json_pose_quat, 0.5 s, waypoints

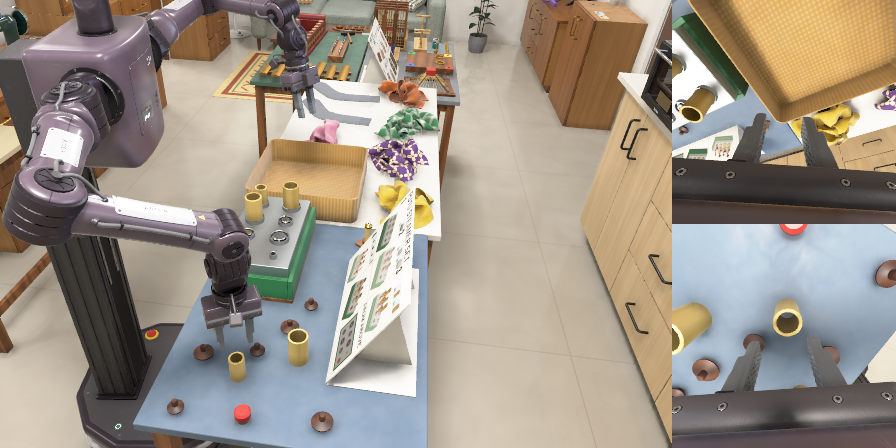R 358 -385 96, 0 1 -100, -93 -36 0, 48. L 483 306 307, 20 -17 -96, 66 76 0, 36. Base. Camera 537 -1143 937, 2 81 -58, 100 -1 3
{"right": {"position": [0.358, -0.385, 0.096], "rotation": [0.002, -0.826, 0.564, 0.002], "gripper": 0.048}, "left": {"position": [0.483, 0.306, 0.307], "rotation": [0.124, 0.347, 0.929, -0.046], "gripper": 0.036}, "base": [0.000, 0.000, 0.000]}

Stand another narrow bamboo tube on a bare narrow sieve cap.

{"right": {"position": [0.359, -0.404, 0.084], "rotation": [0.001, -0.826, 0.564, 0.001]}, "left": {"position": [0.483, 0.306, 0.306]}}
